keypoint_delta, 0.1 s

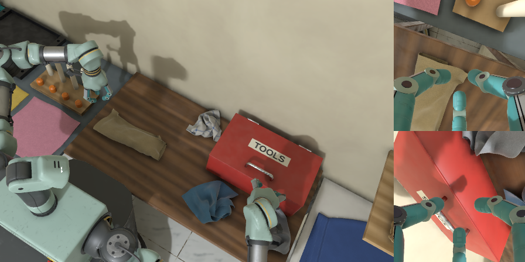R 333 1058 413, 32 76 57, -94 32 10, 45, tips 0 -30 146, 26 15 146, -27 15 146. L -273 1117 812, 0 100 0, -34 0 94, 26, tips 0 21 147, 18 -10 147, -19 -10 147. Base. Camera 1232, 9 85 52, 99 -10 0

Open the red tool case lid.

R522514491512480512505488517t500498500i503502501m498501501 L500500500500500500500500500t500500500i500500501m499500500 B500500500
